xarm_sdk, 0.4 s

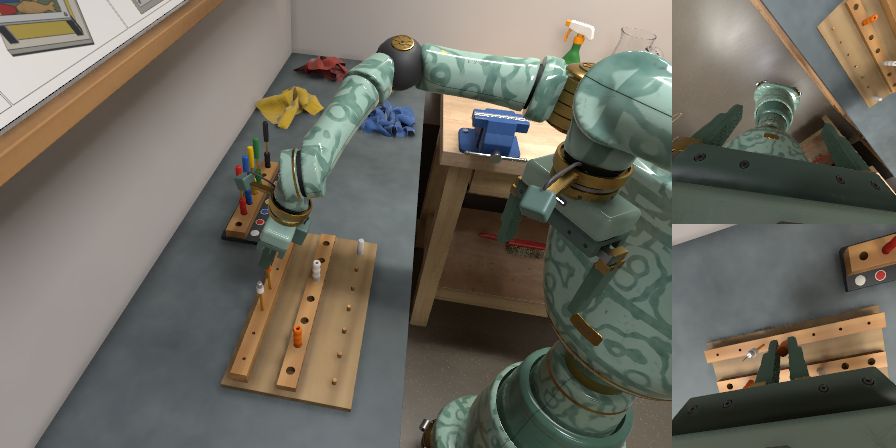R 588 -335 982, 27 -18 -95, -57 -82 -1, 13. L 347 -2 1199, 0 0 -100, 0 -100 0, 110. Base. Camera 737 231 1587, -33 -67 -67, -91 41 4
right.set_servo_cartesian([588.5, -335.2, 982.0, -179.6, -18.9, -34.7])
right.set_gripper_position(98)
left.set_servo_cartesian([346.8, -1.9, 1199.0, 180.0, 0.0, 0.0])
left.set_gripper_position(850)
base.move(0.0, 0.0, 0.0)

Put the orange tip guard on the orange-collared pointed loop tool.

right.set_servo_cartesian([587.4, -335.9, 980.5, -179.7, -17.9, -34.7])
right.set_gripper_position(214)
left.set_servo_cartesian([348.6, -3.0, 1199.0, 180.0, 0.0, 0.0])
